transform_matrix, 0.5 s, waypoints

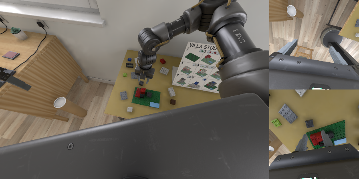R 439 -143 91, 0 1 -100, -52 -85 0, 48. L 382 406 321, 0 0 -100, -33 -94 0, 110. Camera 112 -13 626, 45 -10 -89, -21 -98 0
right matrix: 0.854 -0.521 -0.004 0.439 -0.521 -0.854 0.006 -0.143 -0.007 -0.003 -1.000 0.091; gripper: 0.048
left matrix: 0.944 -0.329 -0.003 0.382 -0.329 -0.944 -0.004 0.406 -0.002 0.005 -1.000 0.321; gripper: 0.110

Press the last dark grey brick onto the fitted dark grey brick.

right matrix: 0.814 -0.580 -0.001 0.466 -0.580 -0.814 0.006 -0.145 -0.004 -0.004 -1.000 0.060
left matrix: 0.944 -0.329 -0.004 0.383 -0.329 -0.944 -0.004 0.406 -0.003 0.005 -1.000 0.321
